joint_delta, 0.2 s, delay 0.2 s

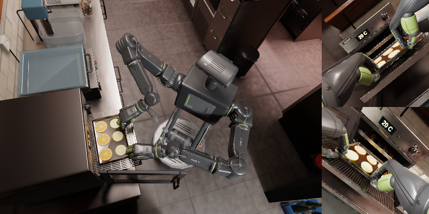R joints -20 132 36 138 -110 83 -67, 413 -293 1087, 24 -17 -96, 77 -56 29, 0, tips 16 39 124, 24 53 127, 6 52 125, -10 43 56, -22 42 51. L joints 96 14 -89 93 53 -29 47, 512 -188 1082, 28 -49 -83, -43 71 -56, 1, tips 15 -38 124, 23 -56 126, 6 -52 124, -10 -43 56, -22 -42 51. Torso joints 383. Camera 731 -9 2071, -46 -16 -87, -49 87 10

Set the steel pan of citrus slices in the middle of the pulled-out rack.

R485502492508480496519500t501512495i498490496m500497498r500500500l500500500 L481501502503475502506499t500491497i499508497m500503499r500500500l500500500
